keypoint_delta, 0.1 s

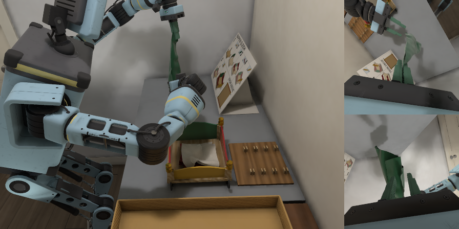R -31 560 1029, -38 38 85, -91 -1 -41, 30. L -9 385 1130, 15 97 -19, -60 24 76, 2. Base. Camera 1527, -4 58 81, 100 7 0

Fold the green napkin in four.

R499501503 L500500500503499497497501504
